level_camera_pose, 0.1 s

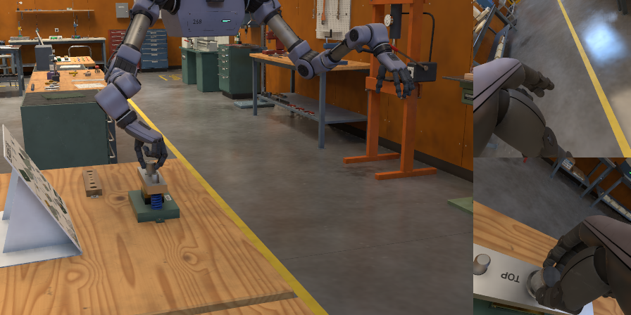R -259 433 1638, 0 100 0, 100 0 3, 24, tips 15 26 125, 22 66 126, 5 64 126, -11 40 66, -27 38 59. L 530 278 1994, 0 100 0, -49 0 87, 96, tips 15 12 123, 26 -105 124, 5 -106 125, -16 -106 122, -40 -102 103. Base. Camera 571, 0 25 97, 100 1 0
R435608659500600500600500503024t500500500i500500500m500500500r500500500l500500500 L632570749500600500451500587096t500500500i500500500m500500500r500500500l500500500 B500500500

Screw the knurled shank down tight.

R435608660500600500600500502009t500503499i500497499m500498499 L633570749
